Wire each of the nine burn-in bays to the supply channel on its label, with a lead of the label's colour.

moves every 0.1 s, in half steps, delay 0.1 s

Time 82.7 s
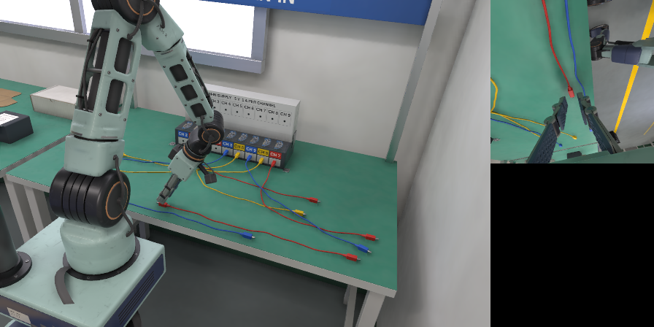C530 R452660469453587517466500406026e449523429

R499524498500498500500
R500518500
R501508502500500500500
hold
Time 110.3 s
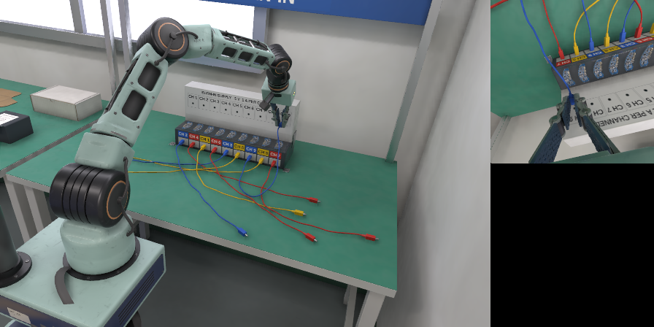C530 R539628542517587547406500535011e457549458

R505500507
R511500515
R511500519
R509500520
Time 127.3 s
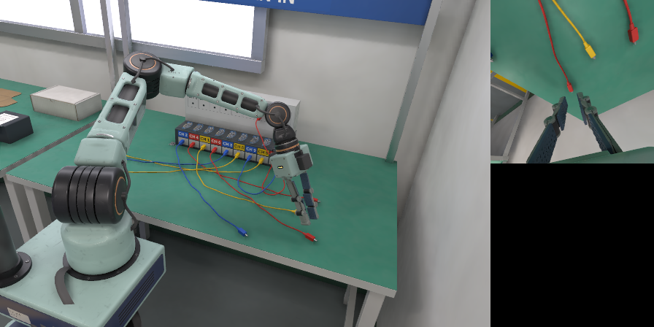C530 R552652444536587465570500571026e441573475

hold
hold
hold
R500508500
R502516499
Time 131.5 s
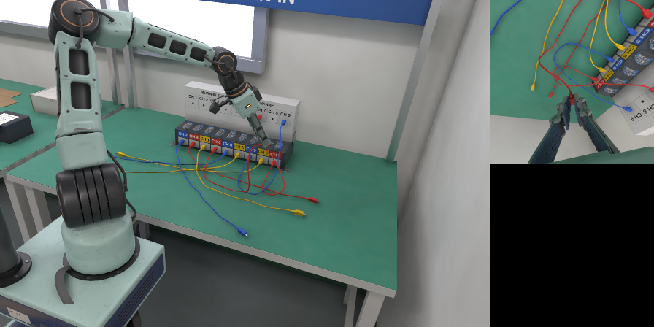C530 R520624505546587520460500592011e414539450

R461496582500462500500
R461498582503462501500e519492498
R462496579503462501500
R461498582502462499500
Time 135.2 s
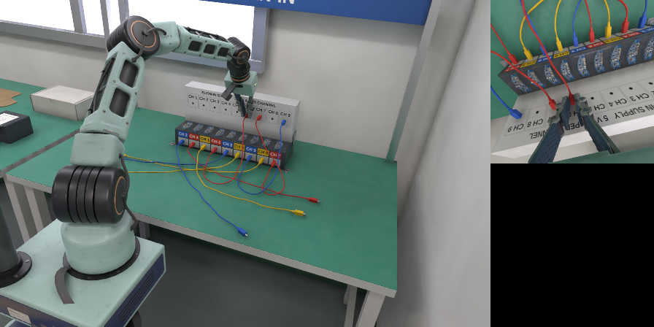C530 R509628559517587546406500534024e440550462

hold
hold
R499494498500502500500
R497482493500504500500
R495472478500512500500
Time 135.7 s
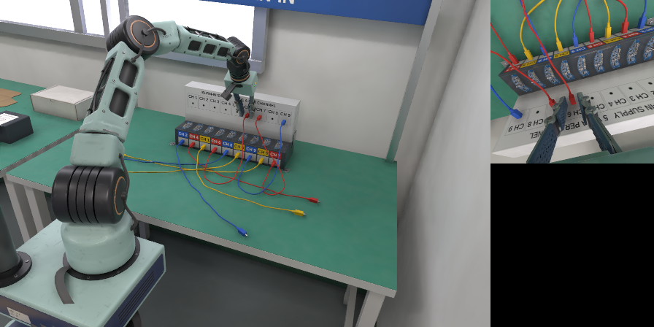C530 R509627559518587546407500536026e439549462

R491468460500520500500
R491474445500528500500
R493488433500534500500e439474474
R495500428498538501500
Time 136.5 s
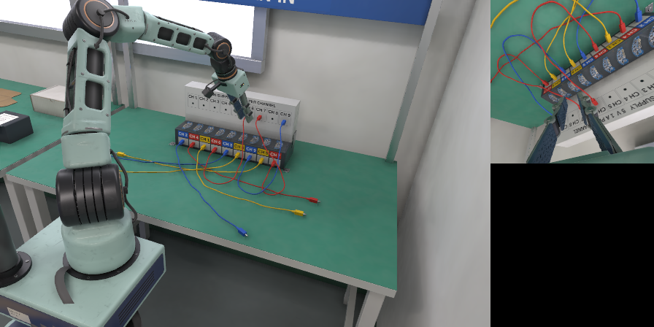C530 R507622533536587535431500572026e417539451

R496504425498540501500e443514494
R498506425498540501500e442520497
R497504427497538499500
R499508426497538499500
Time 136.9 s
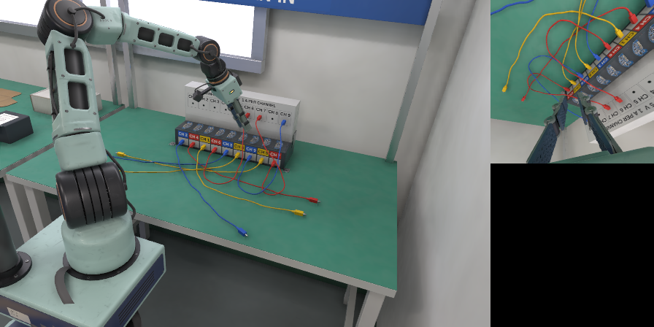C530 R506622517544587523455499589026e405542449

R498514429498538501500
R498522425498540501500
R499528426498538501500
R497534427497538499500e465540515
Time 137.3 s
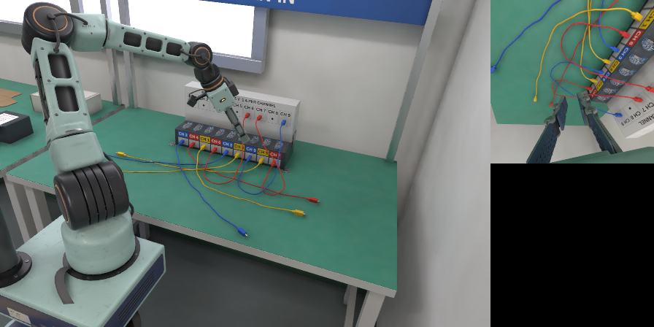C530 R506625501549587509482499598026e397547449

R498536425497540499500e469544518
R498536425498540501500e473542518
R499536426500538500500
R500538428498538501500
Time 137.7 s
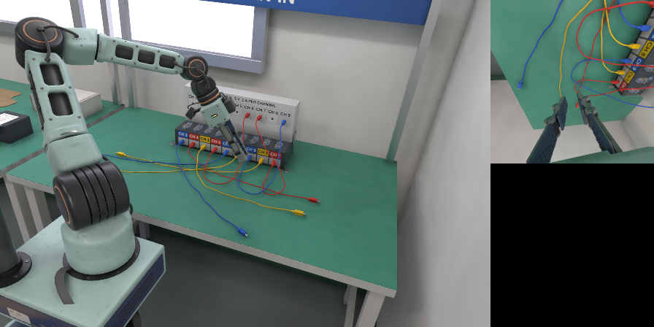C530 R505633484550587495512500599026e392555453

R500536428498538501500
R500536424498538501500
R500536424500538500500
R501536426500538500500
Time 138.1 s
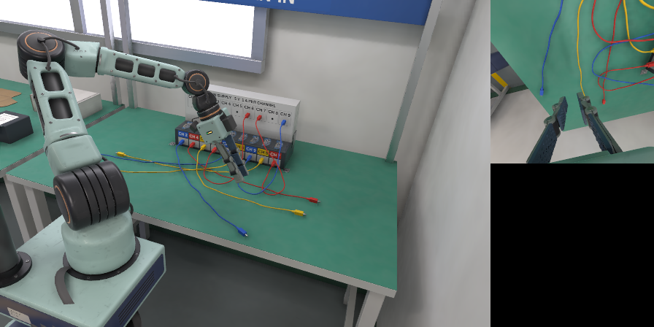C530 R505641468546587481539500592026e391562457

R501536426498538501500e509536526
R500536428498536501500e512536528
R502532434498534501500
R501524447500528500500
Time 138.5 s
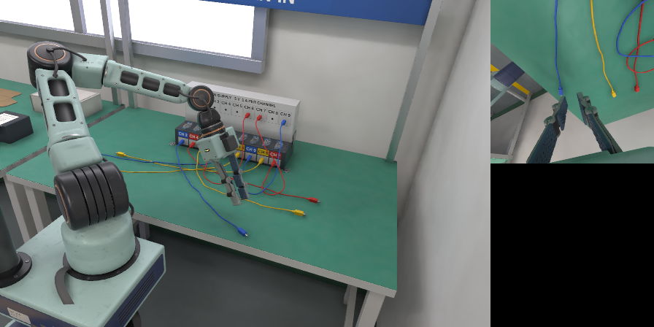C530 R505649453539586469563500578026e394568462

R500518465500520500500
R499510478500510500500
hold
hold
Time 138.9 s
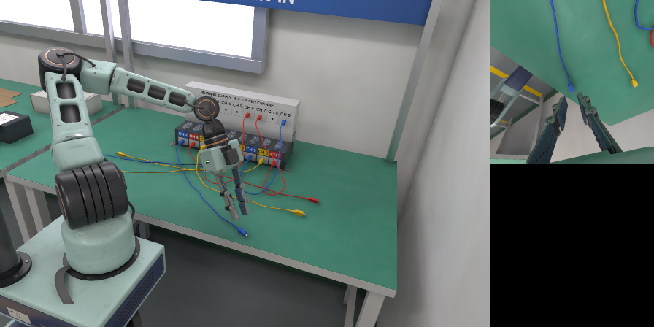C530 R505652446535587464572500569026e396570464

hold
R500500500
R500502500
R502508499500502500500
R504516498500504500500
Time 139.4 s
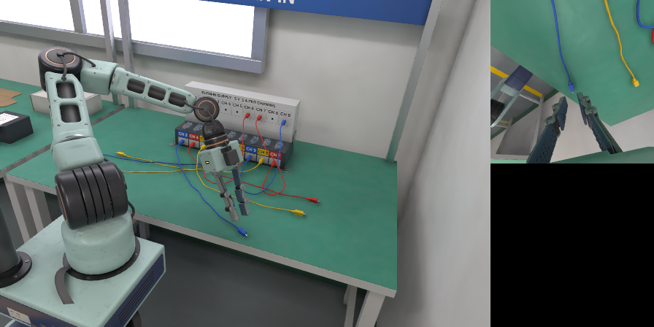C530 R505653446535587464572500569026e396570464

R506528499500506500500
R506536499499506498500
R504536500499506498500
R502530499
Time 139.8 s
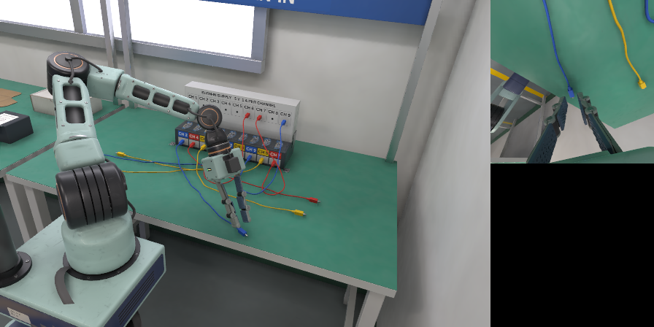C530 R506659445534586462575500566026e398574467

R502524499
R500518500
hold
R499502498
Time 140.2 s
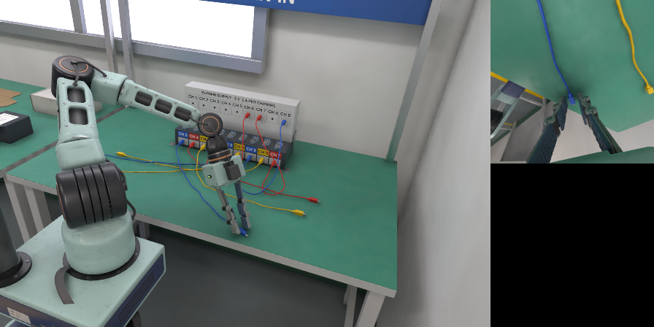C530 R507663445534586462576500566026e399576468

R499500498501500502474
R500500500
hold
hold
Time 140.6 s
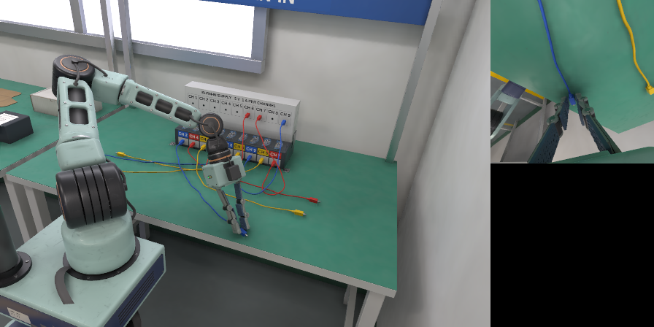C530 R507663445533586462576500566011e400575468

hold
hold
hold
hold
R498492501500496500500
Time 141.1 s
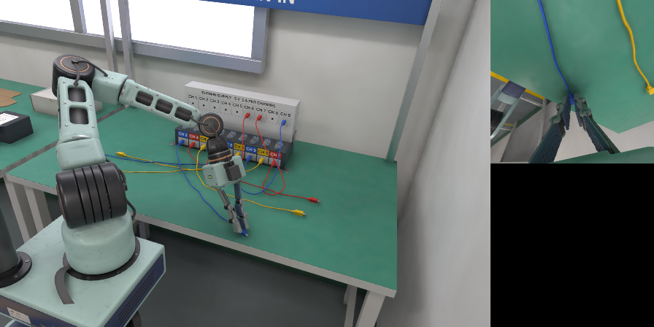C530 R507663445533586462576500566011e400575468

R496482502500490500500e483494490
R492464506500482500500e471480478
R488452514499474498500e463462464
R481448528499468498500e455460456
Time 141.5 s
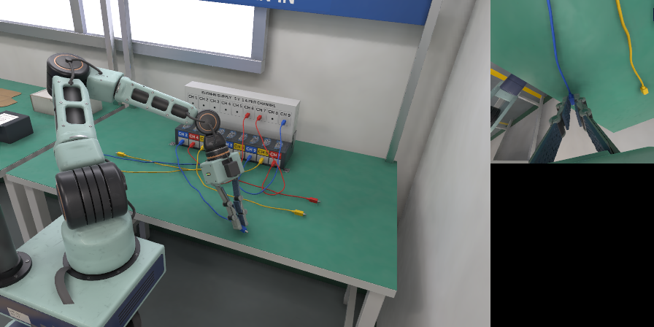C530 R505658446537587466569500573011e395570463

R475452548498466501500
R468460566498464501500
R463464581500462500500
R461466587500464500500
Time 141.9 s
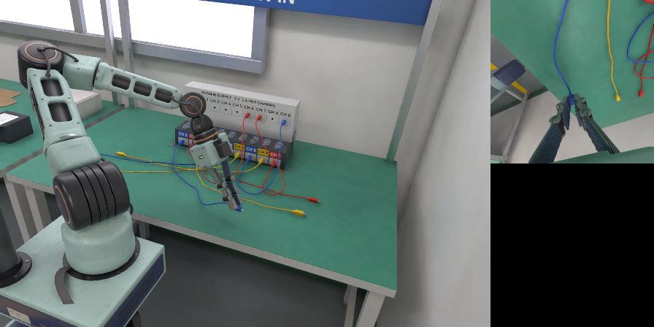C530 R499648458545586476547500588011e384564453

R463468586500464500500
R462466588500462500500
R462466588501462502500e483482470
R463468586501464502500e489482474
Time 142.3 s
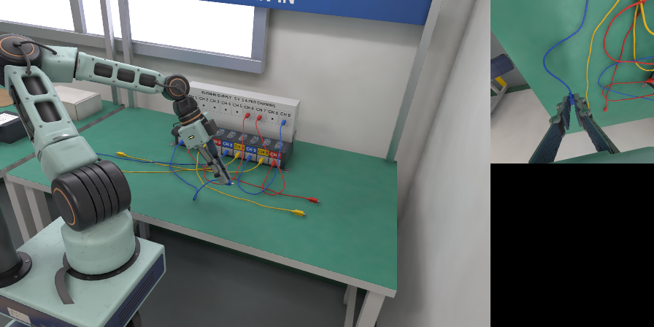C530 R491640477550586489520501598011e379560446

R464466588502464499500e494478476
R463466586502464499500e499476478
R463468586501464502500e506474484
R464466588501462502500e510474487
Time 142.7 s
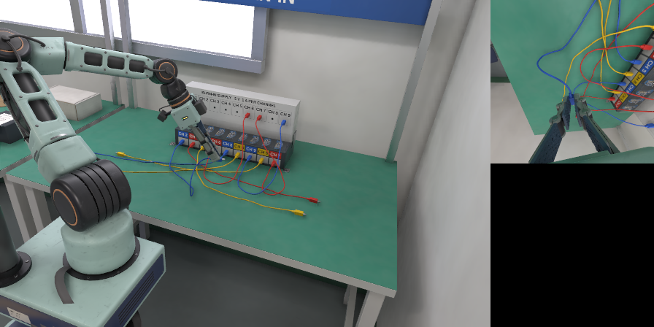C530 R483633496550586503493500600011e379555442

R466466587502462499500
R464468588502462499500
R463472586501462502500
R466478587501464502500
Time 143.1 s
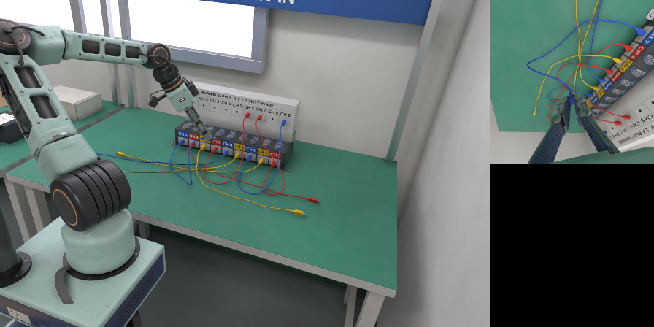C530 R475626515548586517465501594011e383550441

R465484589503462501500
R463492590503462501500
R464496588503462501500e528494520
R465498589500462500500
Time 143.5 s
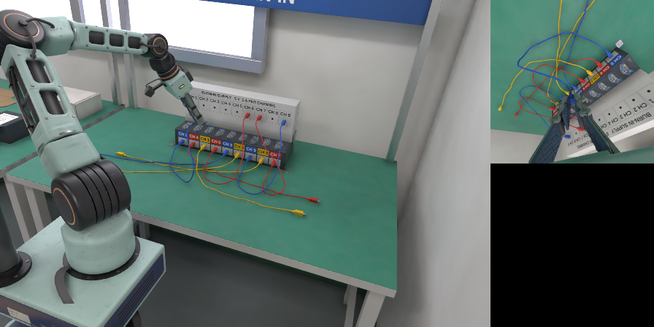C530 R467623534541587529441500581011e389548444

R466498589500462500500
R466498587503462501500
R470498581503464501500
R483504571503468501500
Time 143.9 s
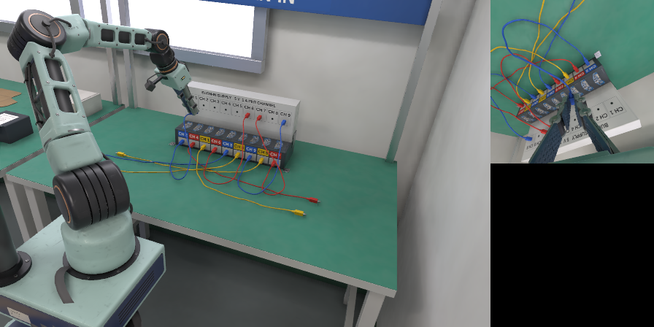C530 R460623553531587539421501561011e397549451

R498512562503470501500
R513518551503472501500
R521518543501474502500
R518516531500482500500
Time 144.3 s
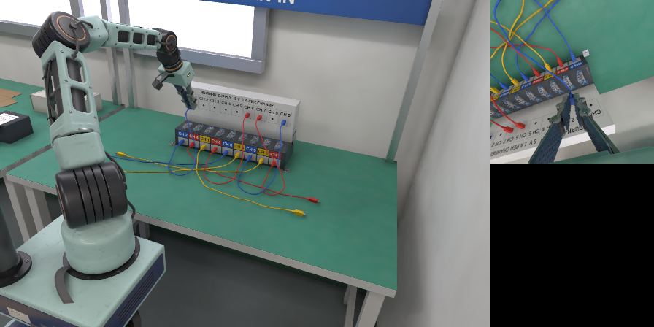C530 R460626566521587545410500543011e408550458

R511512521500488500500e520512515
R504506509e508508508
R503502503e503502501
hold
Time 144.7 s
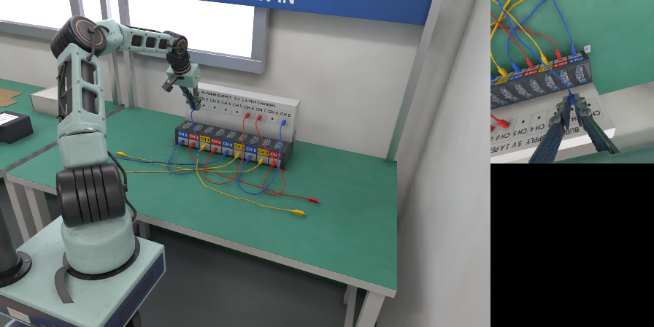C530 R462628570517587546406500535011e411552460

R500500500500500500500
R500500500
hold
R502500499
R511500500
R520502502502498499500
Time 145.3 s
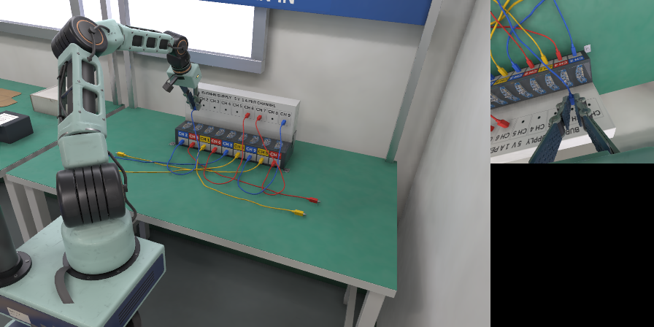C530 R463628570518587546406500535011e411552460

R518502505
R508500509
R504500514
R505500515
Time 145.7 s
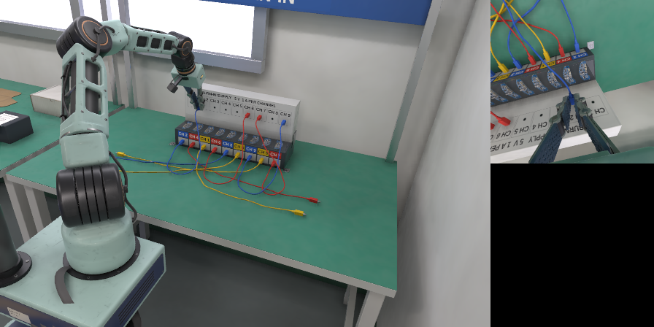C530 R465628572517587547406500534011e414553462

R506500519
R508500523
R510498528
R511498530
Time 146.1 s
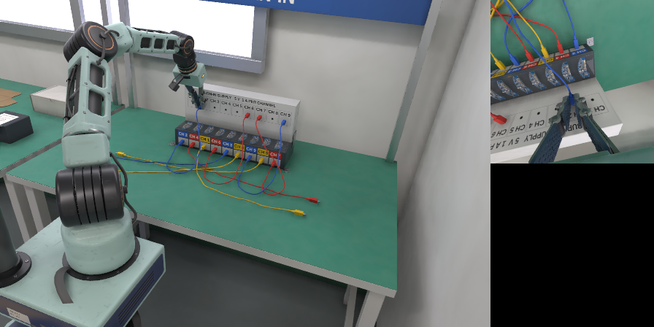C530 R466628575517587545406500534011e417557465

R510498528
hold
R505498511
R501498502
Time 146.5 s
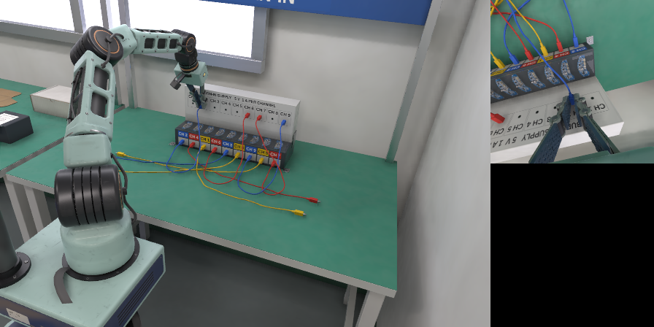C530 R467628576517588545406500534011e418557466

R499498498
R500498496
hold
hold
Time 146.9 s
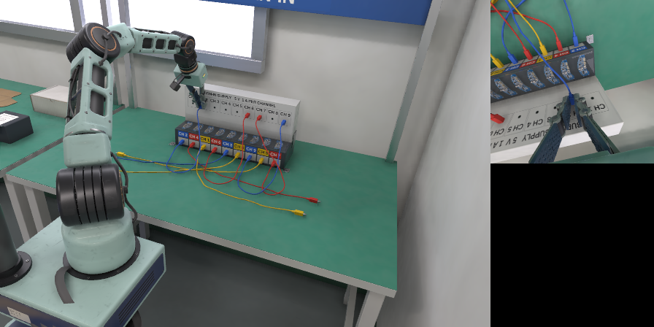C530 R467629576517587547406500534011e416555464

R498496496500500500515
hold
hold
R500500500
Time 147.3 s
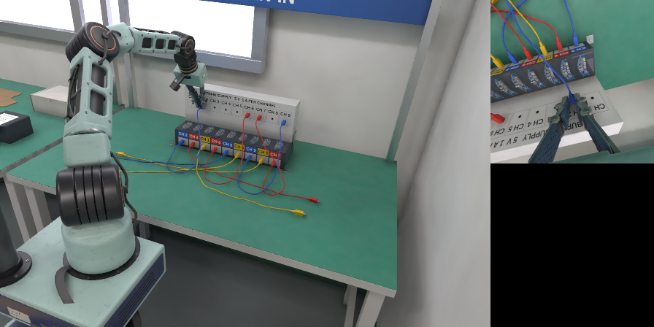C530 R467628575517587547406500534024e416555464

R500500500
R499490494500498500500
R494478487500494500500e495486489
R482468477500486500500
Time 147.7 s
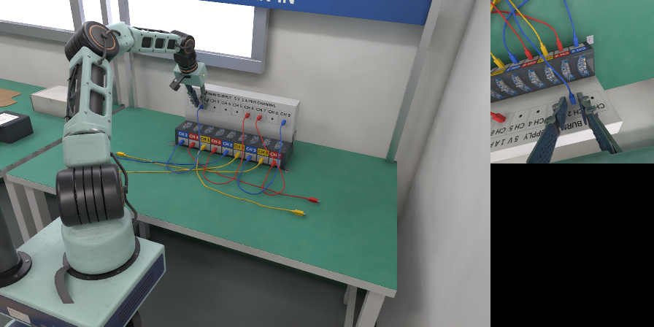C530 R466626574517587547406500533026e416553463

R469468468500476500500
R454478459500468500500
R443494455500466500500
R439502454498464501500
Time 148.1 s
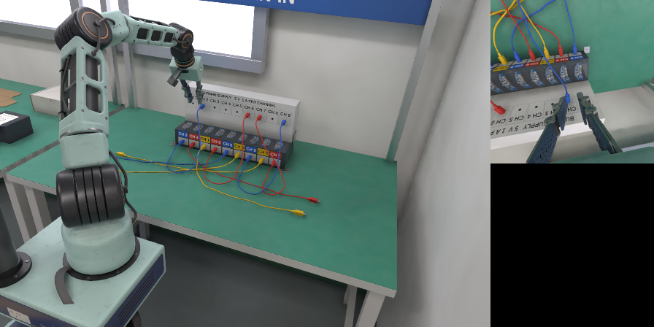C530 R458621567507586550401500515026e415542453

R439502454498462501500
R440502456500462500500e506464463
R436502453500462500500
R439502454497462499500
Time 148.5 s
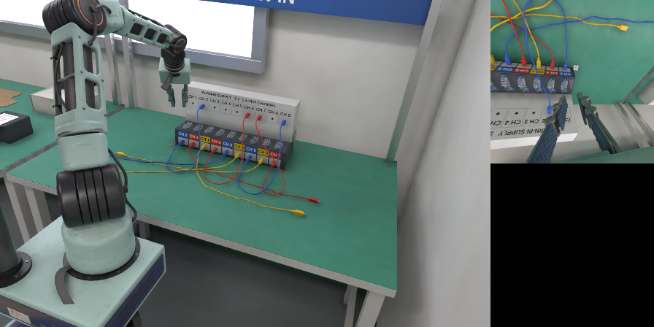C530 R443622556492586550401500483026e416533444

R440502456497462499500
R441504458498462501500
R438506457498462501500
R440512456500462500500
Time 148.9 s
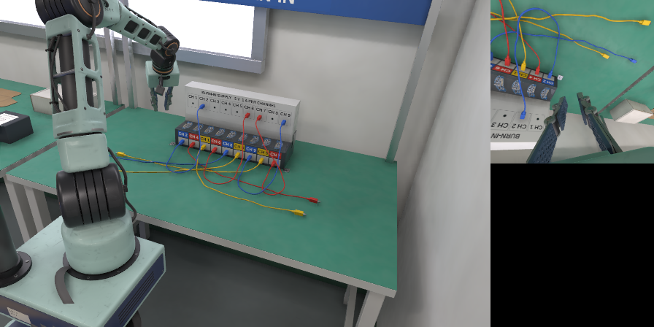C530 R432622547480587546409500459026e419528437

R440520456500462500500
R441528458498464501500
R438536457498462501500e498500501
R437542455500462500500e495504504
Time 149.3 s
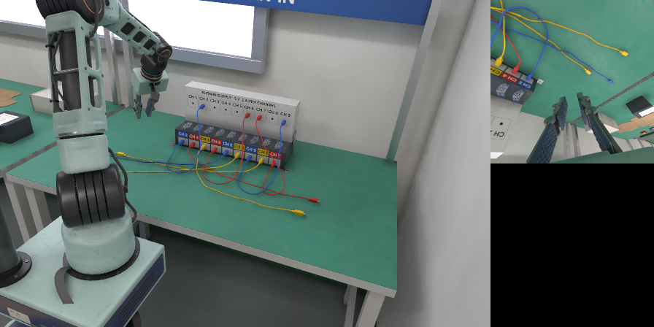C530 R418627538468587538424500435026e421527435

R437542455500462500500
R439542459498464501500
R438544457498462501500
R441542458500462500500
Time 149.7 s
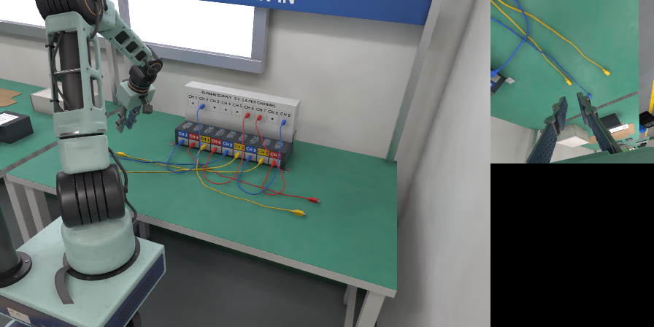C530 R405637529458587527445500416026e420528437

R438542457500462500500
R438542457500464500500
R438542457500464500500
R441538460500466500500e477518518
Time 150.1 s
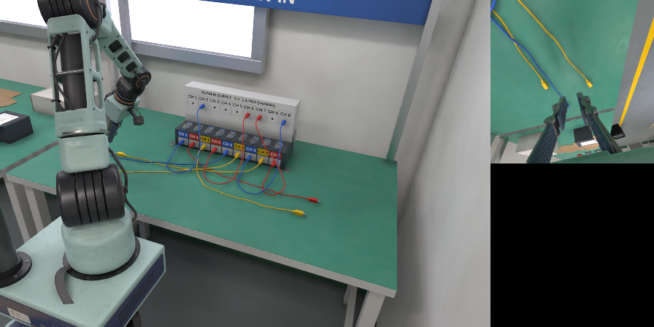C530 R391646519452587515471500404026e418531440

R448534466498468501500
R462524477500478500500
R478514485500486500500
R489506490
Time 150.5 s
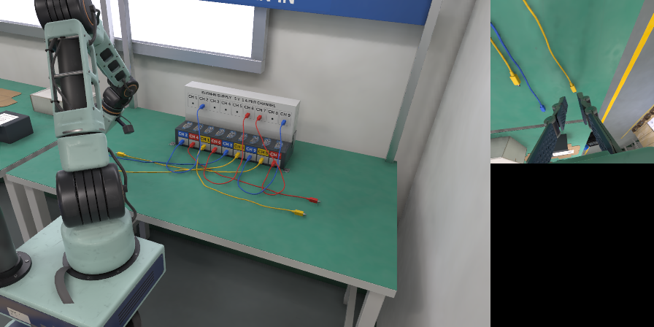C530 R381652513450587505491500400026e414533443

R497504497500498500500
hold
hold
hold
R498506501500498500500
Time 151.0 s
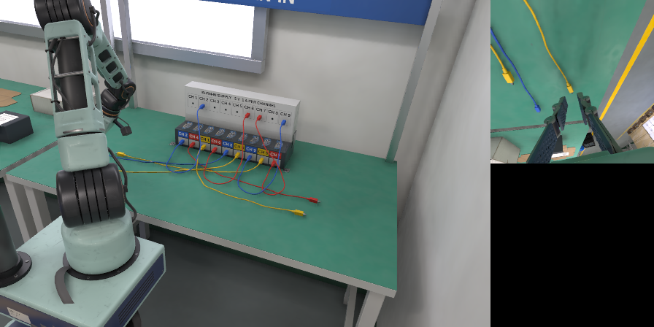C530 R380653512450587504493500400026e414534443

R496514502500496500500
R493528503500494500500
R493536503500492500500
R493536503500494500500
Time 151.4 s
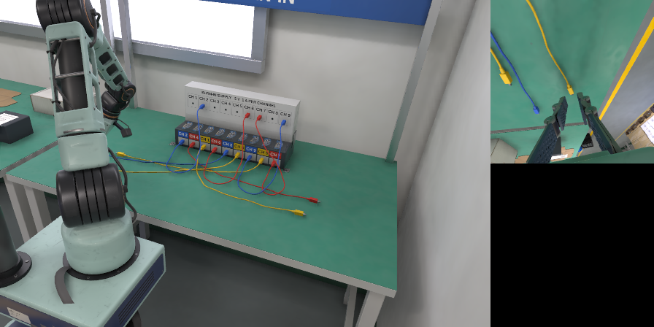C530 R379657512450587502496500400026e413537447

R496532502500496500500
R501524502
R501518502
hold
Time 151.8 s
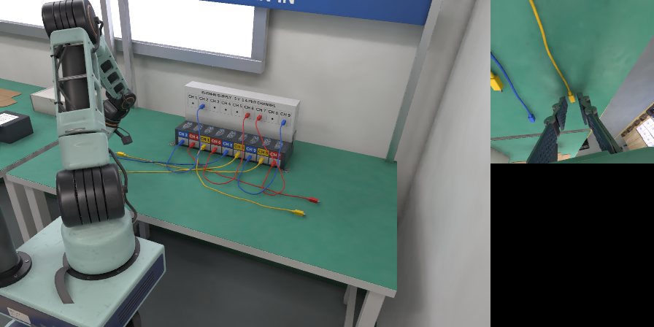C530 R379664513450587500499500400026e413540451

hold
hold
R500500500500500500474
hold
